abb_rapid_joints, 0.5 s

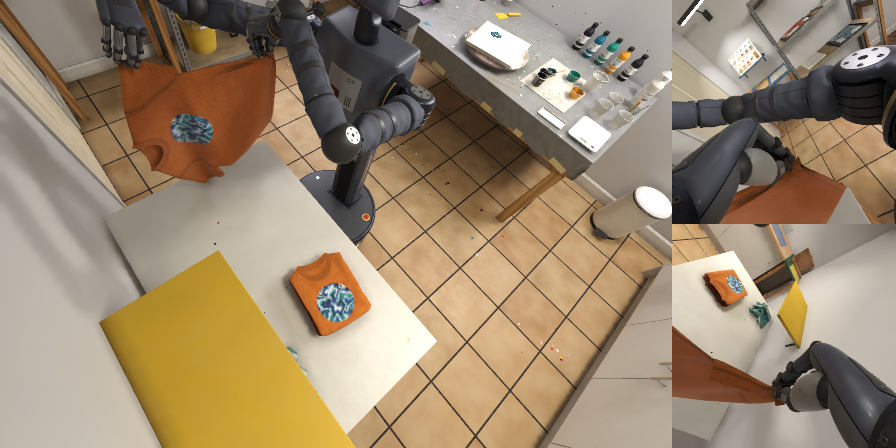R joints 100 43 -48 73 97 -94 -49, 595 -256 538, 42 -4 -90, 21 98 5, 0, tips 16 40 125, 23 51 126, 7 50 126, -12 47 122, -27 49 110. L joints 102 -1 -62 107 99 -67 15, 251 -195 450, -3 -17 -98, 17 97 -17, 0, tips 14 -46 124, 22 -54 127, 3 -50 127, -12 -47 122, -28 -49 110. Torso joints 704. Base. Camera 812 458 1040, -42 -21 -89, -65 75 13
T_ROB_R: MoveAbsJ [100.5,42.6,-48.0,73.0,96.6,-94.4,-48.9], vmax, fine, tool0;
T_ROB_R: g_MoveTo 0.0;
T_ROB_R: Set_thumb [16.0,40.1,125.0];
T_ROB_R: Set_index [22.5,50.9,125.9];
T_ROB_R: Set_middle [6.7,49.8,125.7];
T_ROB_R: Set_ring [-12.5,46.9,122.0];
T_ROB_R: Set_little [-27.2,49.5,109.6];
T_ROB_L: MoveAbsJ [101.7,-0.6,-61.9,107.2,98.7,-66.7,15.4], vmax, fine, tool0;
T_ROB_L: g_MoveTo 0.0;
T_ROB_L: Set_thumb [14.0,-45.8,123.5];
T_ROB_L: Set_index [21.5,-53.6,126.6];
T_ROB_L: Set_middle [3.4,-50.0,126.6];
T_ROB_L: Set_ring [-12.5,-47.0,121.9];
T_ROB_L: Set_little [-28.1,-49.0,109.6];
Set_torso [703.6];
Set_base [0.0,0.0,0.0];

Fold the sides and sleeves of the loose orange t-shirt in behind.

T_ROB_R: MoveAbsJ [96.8,41.2,-48.3,78.0,95.0,-89.5,-44.6], vmax, fine, tool0;
T_ROB_R: g_MoveTo 0.4;
T_ROB_R: Set_thumb [20.4,80.4,101.9];
T_ROB_R: Set_index [17.8,26.3,113.7];
T_ROB_R: Set_middle [4.9,37.7,119.0];
T_ROB_R: Set_ring [-12.5,47.3,122.0];
T_ROB_R: Set_little [-27.1,49.4,109.6];
T_ROB_L: MoveAbsJ [98.8,5.5,-62.7,113.9,99.1,-66.6,15.1], vmax, fine, tool0;
T_ROB_L: g_MoveTo 0.4;
T_ROB_L: Set_thumb [20.7,-80.6,102.0];
T_ROB_L: Set_index [18.8,-27.4,114.3];
T_ROB_L: Set_middle [5.2,-36.4,118.9];
T_ROB_L: Set_ring [-12.5,-47.9,121.9];
T_ROB_L: Set_little [-27.6,-49.4,109.6];
Set_torso [705.1];
